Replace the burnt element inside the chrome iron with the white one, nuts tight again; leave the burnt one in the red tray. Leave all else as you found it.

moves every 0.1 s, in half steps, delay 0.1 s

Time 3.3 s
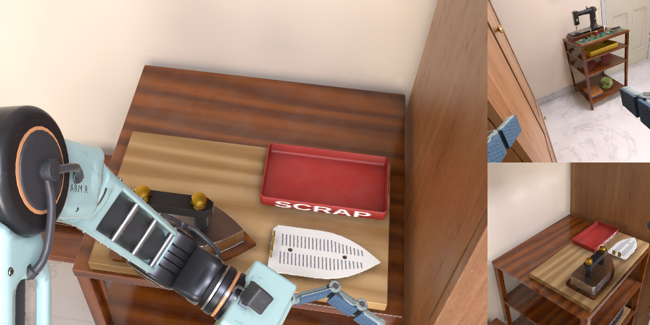C551 R538695323584532455454497411138e456593325

hold
B500501500
B502504500
B503509500
B505513500
B506517500
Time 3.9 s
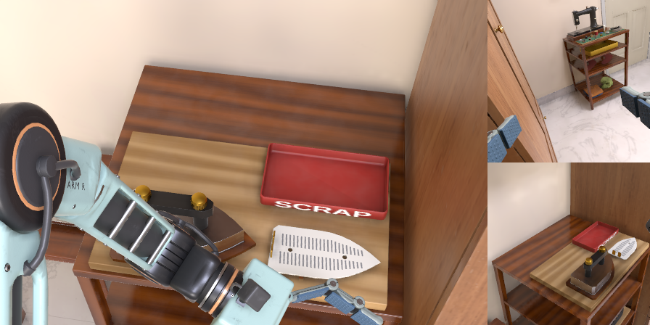C551 R537695324584532455454497411138e455593326

B508521500
B509525500
B510527500
B511530500
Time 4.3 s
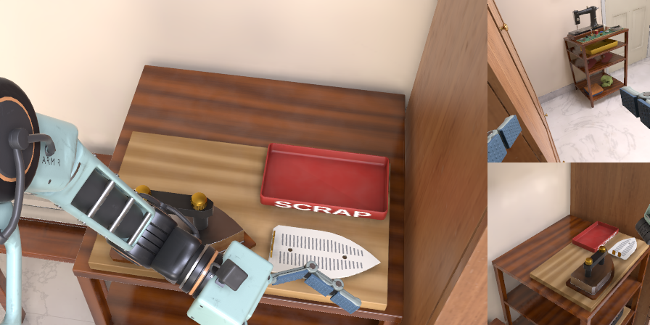C551 R530695331584532455454497411138e449593333

B512532500
B513535500
B513536500
B514536500
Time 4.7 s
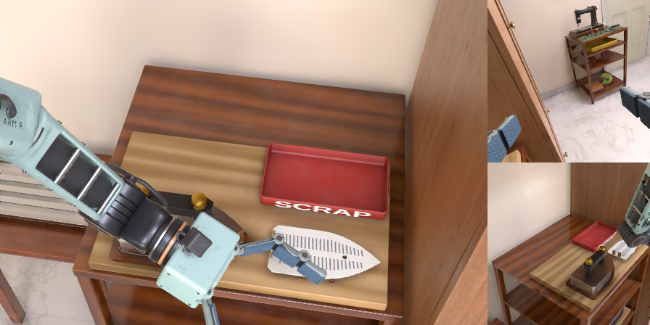C551 R520695342584532455454497411138e438593344

B514538500
B514538500
B513537500
B513536500
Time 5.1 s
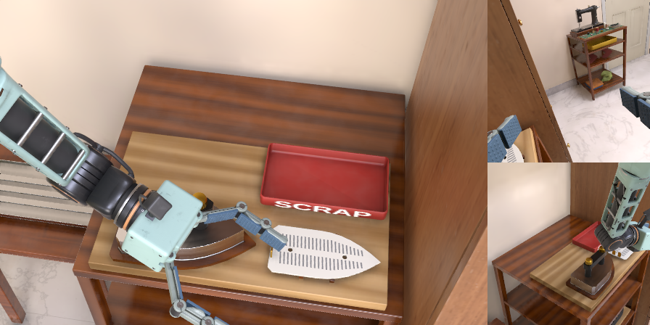C551 R507695355584532455454497411138e426593357

B513534500
B513533500
B511530500
B510528500
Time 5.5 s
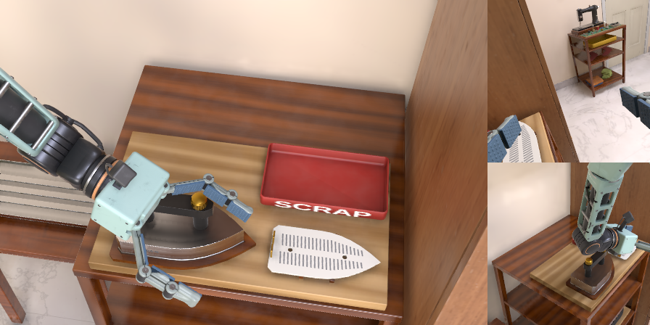C551 R496695367584532455454497411138e415593368

B509525500
B508521500
B506517501
B505513501
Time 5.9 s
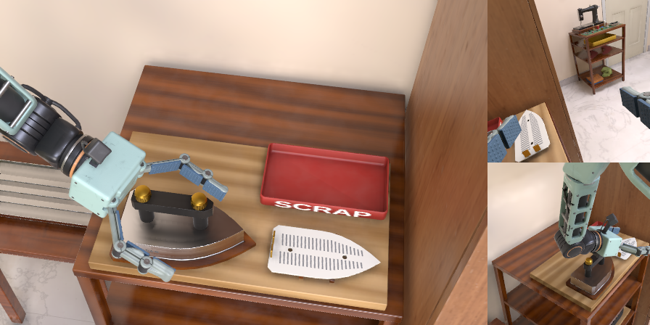C551 R488695375584532455454497411138e407593377

B503509500
B502504499
hold
hold
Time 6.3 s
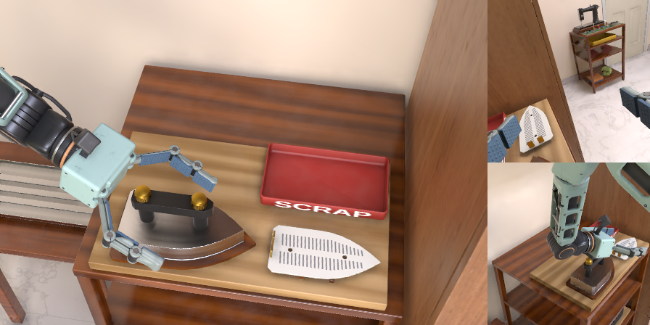C551 R485695378584532455454497411138e404593380

hold
hold
R500492500532512493495
R501484502563524485488
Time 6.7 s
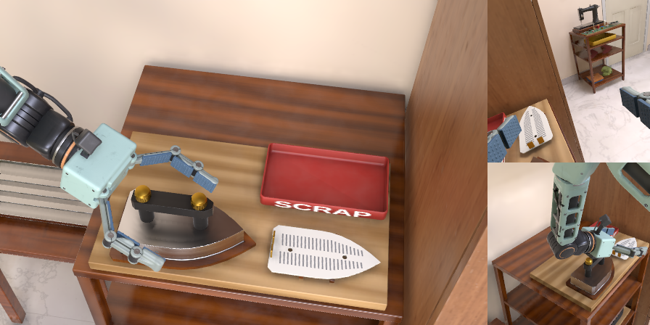C551 R485694378583534455451506413137e404592379

R499480503579532481500
R500480504581538480492
R500480509583542481500
R500480511583546481493
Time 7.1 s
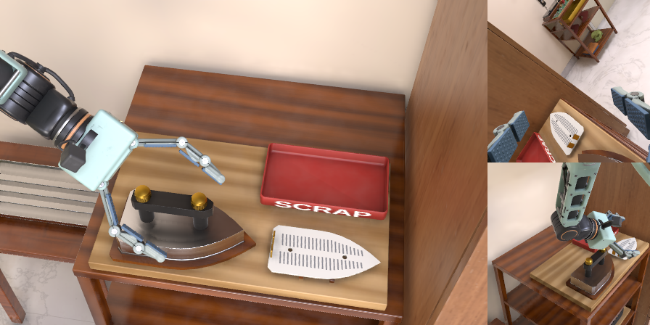C551 R485690379578547458437554444120e403584373

R500480511580550482500
R501482513579554485493
R502484514577558486500
R503482516576562484492
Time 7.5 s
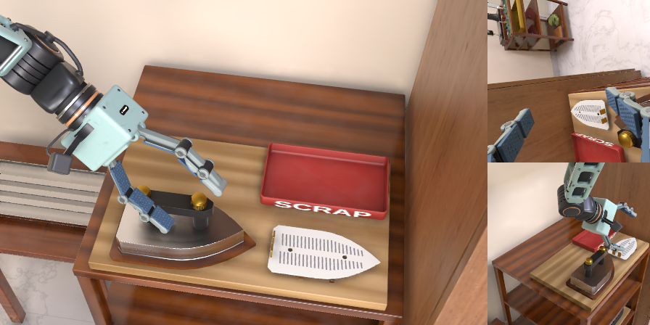C551 R485686382569562463438577512107e404576364

R501484517572564486500
R501486517569566489492
R502486519568568490500
R502488519563570490493
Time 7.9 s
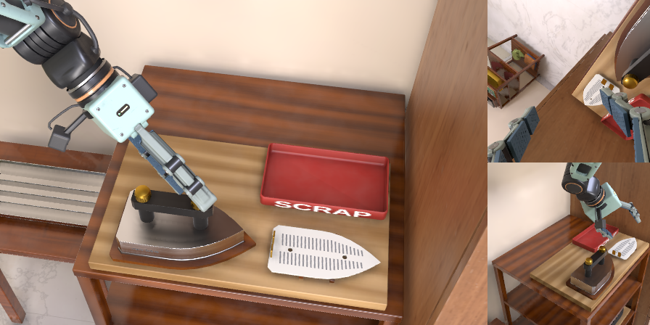C551 R486683386558575468469557576094e405572357

R500488520560574493500
R503488521557576495493
R504488520557582495500
R501490522553582496493
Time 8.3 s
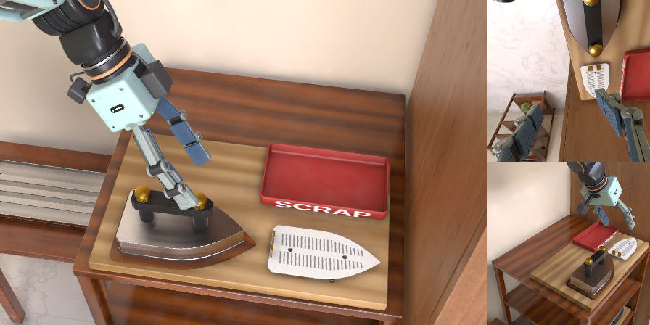C551 R486680390546585474524516596081e406570354

R501490522550582500500
R503490521546584501493
R503492521543588503500
R501492522539590505493
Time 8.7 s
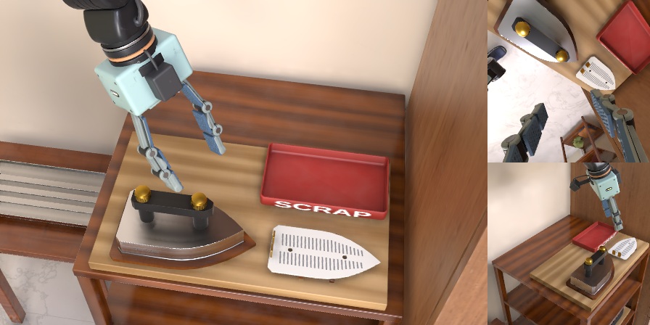C551 R486678395532593482577485562068e408570354

R501492522536590506500
R501494522532590508492
R503496523528592509500
R502500523525592511493
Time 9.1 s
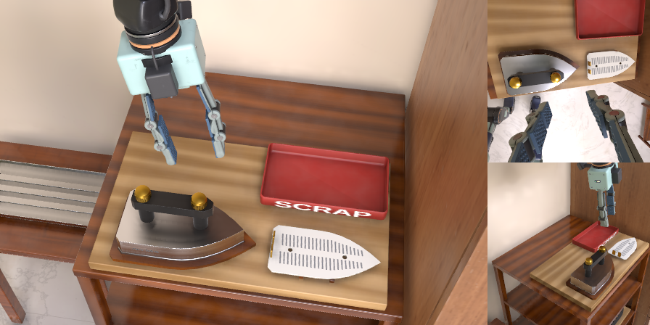C551 R487676399517598490598482493055e411571357

R501508522521592513500
R501512517519588513497
R500512511514570511500
R501510502507550510500
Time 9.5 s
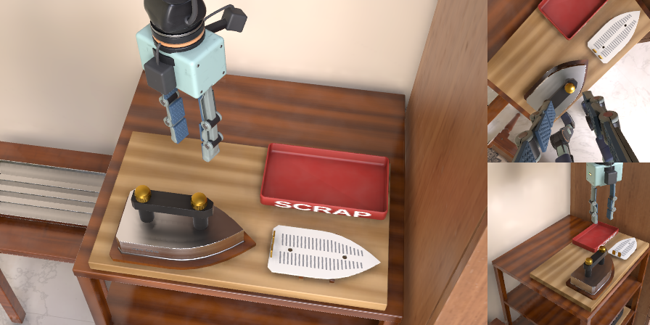C551 R487678404504600498572496431046e414575362

R498506501502524505500e501510513
hold
hold
hold
